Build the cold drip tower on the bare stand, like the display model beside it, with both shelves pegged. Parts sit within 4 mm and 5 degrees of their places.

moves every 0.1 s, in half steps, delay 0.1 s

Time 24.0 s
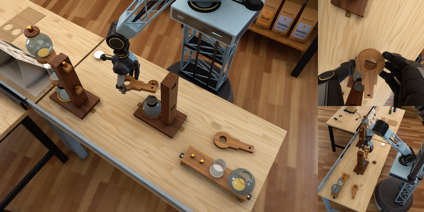C558 R462735432500600499535501594078t500447676i530539678m500548678r470535678e540582433

R539498470500538500500
R536506472500526500500
R530506477
R517504488500502498500
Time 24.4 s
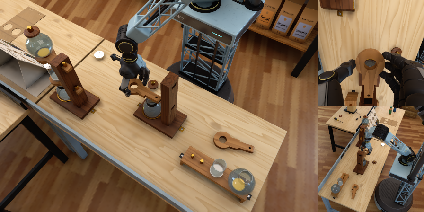C558 R470735426500600499556501583078t500447676i530539678m500548678r470535678e552584430

hold
R500500500
hold
hold
R502500500
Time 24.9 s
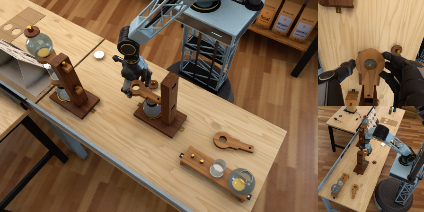C558 R472735425501600499556500583078t500447676i530539678m500548678r470535678e553584430

R506500497502502500500
R510498497502502498500
R510498495502502498500
R508500497
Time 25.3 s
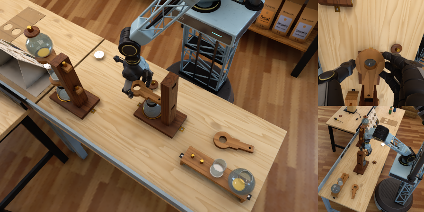C558 R473735425501600500557499582078t500447676i530539678m500548678r470535678e554584430

R510500495502500498500
R512500495502500498500
R510500495
R508500495
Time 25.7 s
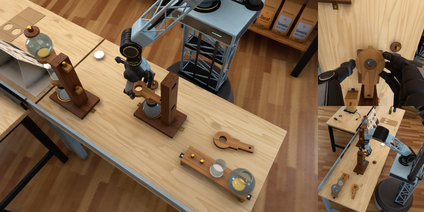C558 R475735424502600501558497582078t500447676i530539678m500548678r470535678e556585429

R507498493
R507498493
R510500495e514504497
R508500495e512504497
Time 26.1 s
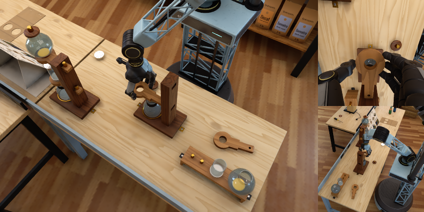C558 R477735422502600501558497582078t500447676i530539678m500548678r470535678e558585429

Re506502497
hold
hold
hold
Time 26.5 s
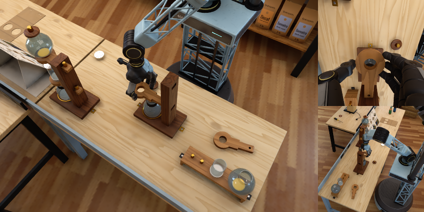C558 R478735422502600501558497582078t500447676i530539678m500548678r470535678e559586429

R509500493t500517498i500490498m500490499r500491498
R519500488t500515499i500491498m500491499r500492498
R528498481t500513499i500492498m500492499r500493498
R530498479500500502500t500512499i500493498m500493499
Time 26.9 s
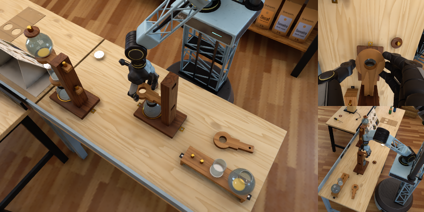C558 R480735420502600501558497582078t500446676i530539678m500548678r470535678e560585429

R530500479t500511499i500494499r500494499
R530500479m500494499
R528500479t500510499r500495499
R526500481
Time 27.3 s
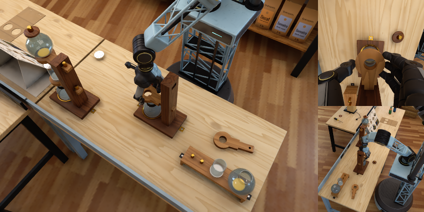C558 R487735416502600502557498582079t500446676i530539678m500548678r470535678e567585430

R523500486t500509500i500494499
R517500488
Ri500495499m500495500
hold
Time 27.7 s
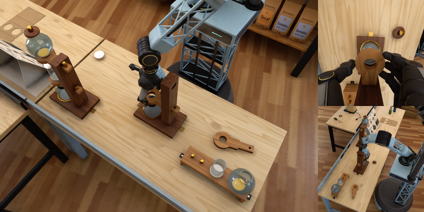C558 R490735413501600502557498582079t500446676i530540678m500547678r470535678e570585431

hold
Rt500507501i500498501m500497501r500501501
Rt500498503i500512503m500507502r500518505
Rt500478504i500550498m500526503r500550501
Rt500467501i500566488m500532501r500579482
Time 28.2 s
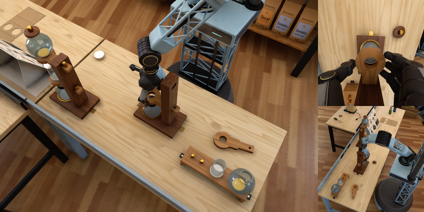C558 R491735413502600502557498582085t500444678i530549681m500552680r470546682e571585431

Rt500468497i500557482m500532497r500559481
Rt500480496i500536481r500531484
Ri500519487m500510498r500515489
Rt500498499i500510492
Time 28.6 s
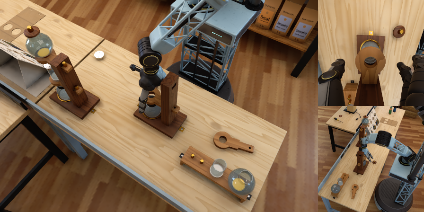C558 R491735413502600502557498582152t500411677i530618663m500588678r470615665e571585431

Rt500497499r500507494
R496488502t500501499i500502498m500496500r500504497
R491466507t500505500m500492500
R488438505t500509500m500490500
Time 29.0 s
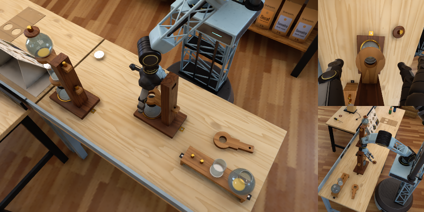C558 R490733413502600502557498582152t500410676i530624657m500588679r470624657e571585431

R490414499t500510499m500490499
R491400493t500509499m500490499e529464547
R493392489t500508499m500490499e531466547
R498390482502498500500t500507500m500490500
